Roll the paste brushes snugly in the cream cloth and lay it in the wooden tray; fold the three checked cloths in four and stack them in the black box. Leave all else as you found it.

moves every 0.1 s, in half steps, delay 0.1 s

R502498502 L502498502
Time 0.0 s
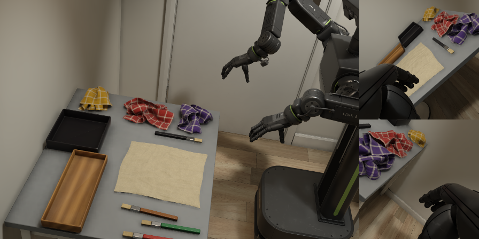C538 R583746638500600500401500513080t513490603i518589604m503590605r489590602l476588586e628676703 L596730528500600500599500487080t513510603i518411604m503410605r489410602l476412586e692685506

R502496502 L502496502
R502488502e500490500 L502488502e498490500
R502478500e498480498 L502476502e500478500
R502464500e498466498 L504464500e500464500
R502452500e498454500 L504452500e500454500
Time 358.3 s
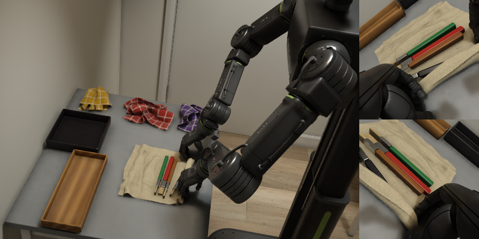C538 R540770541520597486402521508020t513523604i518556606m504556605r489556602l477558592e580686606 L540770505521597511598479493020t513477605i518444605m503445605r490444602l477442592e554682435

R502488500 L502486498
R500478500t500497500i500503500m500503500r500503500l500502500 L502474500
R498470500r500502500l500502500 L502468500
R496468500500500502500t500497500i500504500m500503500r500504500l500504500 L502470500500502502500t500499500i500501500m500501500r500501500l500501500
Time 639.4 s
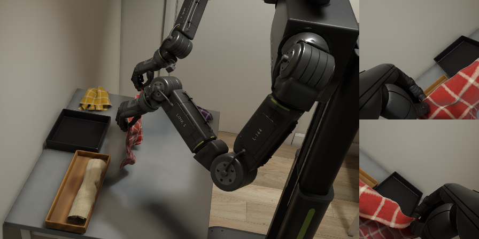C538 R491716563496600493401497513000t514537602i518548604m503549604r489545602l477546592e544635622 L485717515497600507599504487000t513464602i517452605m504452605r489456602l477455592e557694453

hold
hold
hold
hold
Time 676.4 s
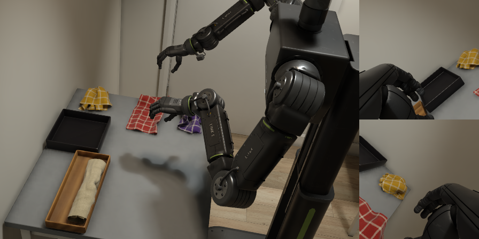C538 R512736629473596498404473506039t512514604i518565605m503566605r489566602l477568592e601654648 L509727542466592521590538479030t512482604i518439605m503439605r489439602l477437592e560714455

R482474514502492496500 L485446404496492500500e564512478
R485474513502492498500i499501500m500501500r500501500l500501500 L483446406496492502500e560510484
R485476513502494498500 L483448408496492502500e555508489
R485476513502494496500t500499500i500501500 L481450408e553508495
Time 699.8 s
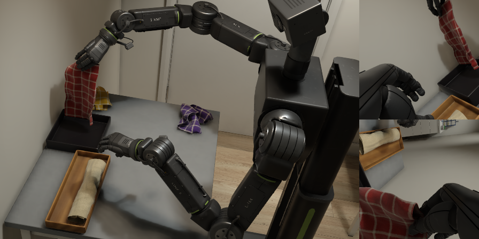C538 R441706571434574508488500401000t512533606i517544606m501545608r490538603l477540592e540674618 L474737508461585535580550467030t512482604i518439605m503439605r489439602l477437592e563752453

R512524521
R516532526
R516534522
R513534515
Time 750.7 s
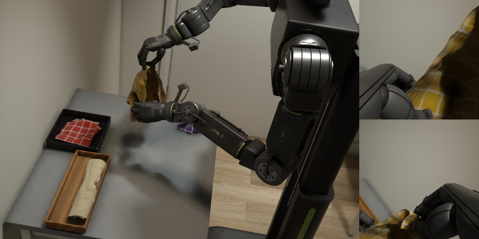C538 R495687551474596489406472479000t514538602i518549606m503548605r489542603l477544592e559653630 L492719544460546579590506543016t513473604i518446605m504444605r490446602l477444592e588703471

Lt500493498i500504499m500503499r500504500l500504500
Lt500499501i500502500m500503500r500502500l500502500
Lt500499500m500501500r500502500l500502500
Lt501493498i500504499m500503499r500503500l500503500
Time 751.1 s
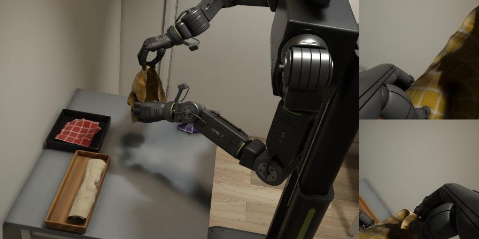C538 R495687551474596489406472479000t514538602i518549606m503548605r489542603l477544592e559653630 L492719544460546579590506543011t513471604i518448605m504447605r490449602l477447592e588703471

Lt502484494i499509497m500505498r500504500l500504500
Li499509497
Lt501490496m500503499
Lt501490496i500507498m500502500
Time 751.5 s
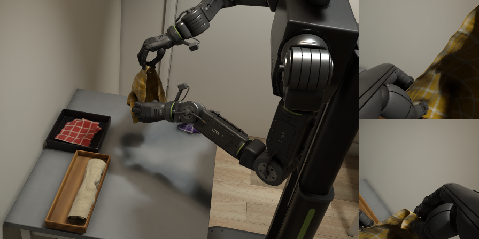C538 R495687551474596489406472479000t514538602i518549606m503548605r489542603l477544592e559653630 L492719544460546579590506543000t514463602i517452604m504451603r490453602l477451592e588703471

Lt501489495m500502500r500501500l500501500
Li500508498m500503500
Lt501488495i500509497m500503499r500502500l500502500
hold
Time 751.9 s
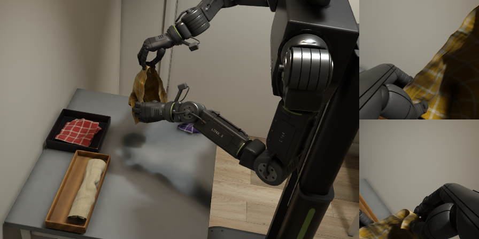C538 R495687551474596489406472479000t514538602i518549606m503548605r489542603l477544592e559653630 L492719544460546579590506543000t514462601i517451604m504452604r490453602l477452592e588703471

Li499510497m500503499r500502500l500502500
hold
Lt501488495i499511496
Lm500503499r500501500l500501500
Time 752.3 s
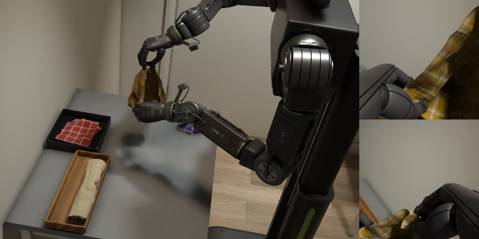C538 R495687551474596489406472479000t514538602i518549606m503548605r489542603l477544592e559653630 L492719544460546579590506543000t514462602i517451605m504454604r490456602l477454592e588703471

Lt501487494i500511496
hold
Lm500503499r500501500
hold
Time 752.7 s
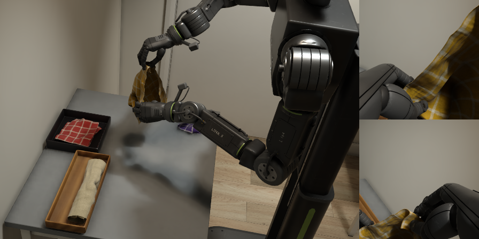C538 R495687551474596489406472479000t514538602i518549606m503548605r489542603l477544592e559653630 L492719544460546579590506543000t514461602i518451605m503454604r490456602l477455592e588703471

L502498496i499512496l500501500
hold
Lm500503499
hold
Lt501486494r500501500
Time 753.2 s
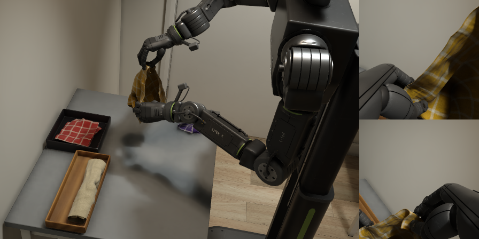C538 R495687551474596489406472479000t514538602i518549606m503548605r489542603l477544592e559653630 L492719544460546579590506543000t514462602i518451606m503455604r490457602l477455592e589703470

Li499512495
Ll500501500
Li499513495
hold
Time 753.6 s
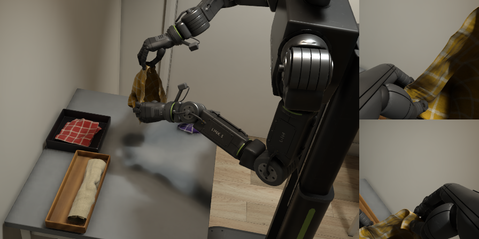C538 R495687551474596489406472479000t514538602i518549606m503548605r489542603l477544592e559653630 L492719544460546579590506543000t514461602i517451606m503455604r490458602l477456592e589703470

Lm501503498
Lt501486493
Lm501503499
hold
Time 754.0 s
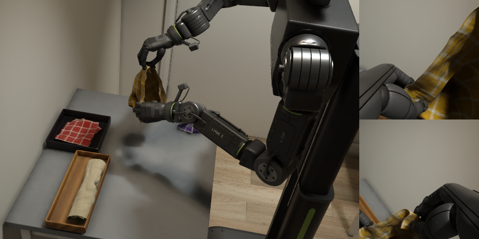C538 R495687551474596489406472479000t514538602i518549606m503548605r489542603l477544592e559653630 L492719544460546579590506543000t514461602i517451606m503455604r490458602l477456592e589703470

hold
hold
hold
hold
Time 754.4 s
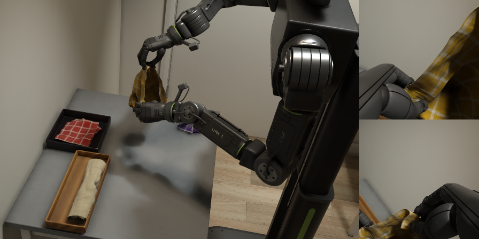C538 R495687551474596489406472479000t514538602i518549606m503548605r489542603l477544592e559653630 L492719544460546579590506543000t514461602i517451606m504455604r490458602l477456592e589703470

hold
hold
hold
hold
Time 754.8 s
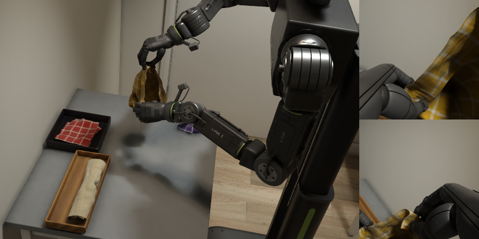C538 R495687551474596489406472479000t514538602i518549606m503548605r489542603l477544592e559653630 L492719544460546579590506543000t514461602i517451606m504455604r490458602l477456592e589703470

L500498496
R502502502500500498500 L499498488494504497500
R499506506498500496500 L496498480486508495500
R499510510499500494500 L493496471480512494500
R497512512499500492500 L491496467479512492500
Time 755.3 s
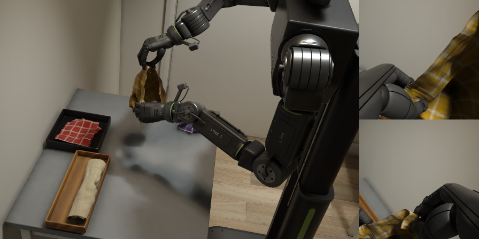C538 R495687552475596489406473479000t514538602i518549606m503548605r489542603l477544592e560653631 L492719543461548578591506541000t514461602i517451606m504455604r490458602l477456592e587703468

R497514512499500492500 L491494467479514492500
R497514510499498494500 L493492469479514492500
R499516508499498494500 L493494469479514492500
R497516508499498494500 L493492471479512492500
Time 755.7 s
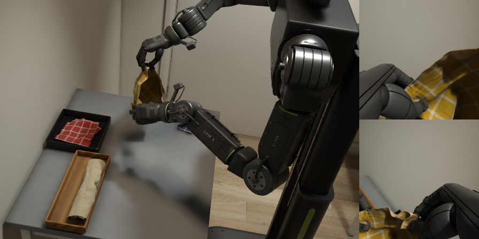C538 R494689554478597488405476479000t514538602i518549606m503548605r489542603l477544592e561652632 L491719538468558575593507535000t514461602i517451606m504455604r490458602l477456592e579702459

R497518508497500494500 L493492471479512494500e446482454
R497518506497500494500 L493492471477514494500r500501500e448482457
R497520506499500494500 L493490471476514496500e450480461
R497520506499500494500 L493488473476514496500e453480465
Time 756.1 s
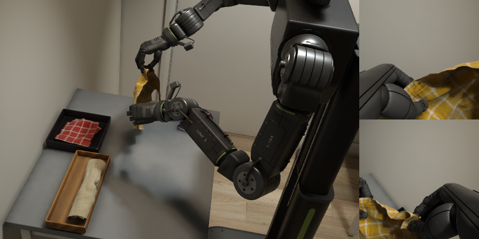C538 R493693555482597486404480479000t514538602i518549606m503548605r489542603l477544592e561652632 L489718533476568569596507527000t514461602i517451606m504455604r490458602l477457592e571700452

R497522506499500492500 L493486473476514496500
R497522506499500492500 L494486475476514496500
R496524504499500494500 L494484477477514494500
R496524502497498494500 L494484477476512496500
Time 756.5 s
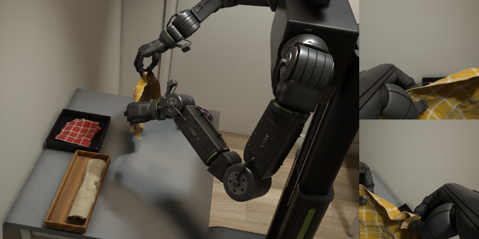C538 R493697556486598485404483479000t514538602i518549606m503547605r489542603l477544592e561653632 L488716529483577561598507518000t514461602i517451606m504455604r490459602l477457592e564697447

R496524502499498494500 L494482477476512496500
R496526502499500494500 L494482479476512498500
R496526500499500494500 L494482481476514498500
R496528498499500494500 L494482481476514498500
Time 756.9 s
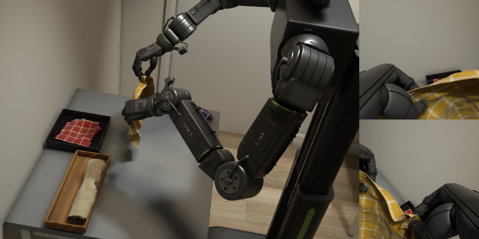C538 R492701556490598484403487478000t515538602i518549606m503547605r489542603l477544592e561654631 L487714526488585552599507511000t514461602i517451606m504455604r490459602l477457592e558693444

R496528498499500492500 L496482483476514500500
R496528496499500492500 L496480483476514500500
R494530495497500494500 L495480485476514500500
R494528495497500494500 L495480485478512500500
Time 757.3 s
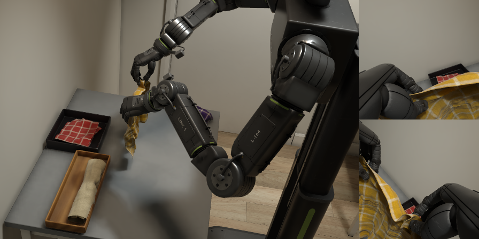C538 R491705556494598483403490478000t515538602i518549606m503547605r489542603l477544592e560655630 L486712523492591541600507502000t514461602i517451606m504455604r490459602l477457592e553690442

R496522498 L497484490484508498500
hold
L500494496496502500500
hold
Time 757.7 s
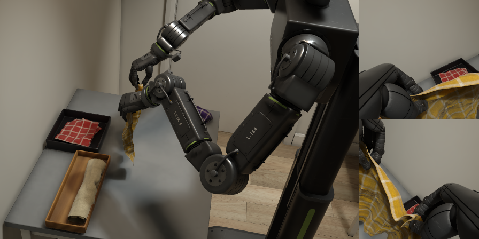C538 R490709555497598481403493478000t515538602i518549606m503547605r489542603l477544592e559657628 L486710521495595532600506496000t514461602i517451606m504455604r490459602l477457592e549688442

hold
hold
hold
hold
